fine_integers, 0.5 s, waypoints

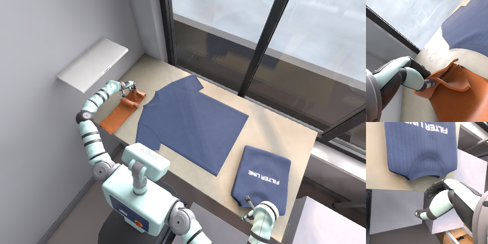R 272 -502 131, -50 34 -80, 55 -59 -59, 43, tips 13 12 104, 18 67 105, 3 67 105. L 667 508 61, 18 -3 -98, -98 13 -18, 1, tips 14 -30 104, 18 -44 106, 5 -43 104. Base. Camera 140 -255 1151, 38 25 -89, 50 -87 -3
27221,-50192,13090,-23643,-9898,4693,4259,1265,1156,10402,1779,6680,10508,327,6670,10522,66733,50789,6094,-19870,22750,-2105,90,1379,-3006,10445,1799,-4389,10566,540,-4322,10445,0,0,0

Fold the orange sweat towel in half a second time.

27236,-50192,13084,-23641,-9898,4693,4203,1278,1159,10404,1776,6682,10505,330,6691,10517,65727,50800,6054,-19785,22844,-2091,0,1883,-6905,8086,1489,-1691,8929,393,-3114,9750,8,-20,5
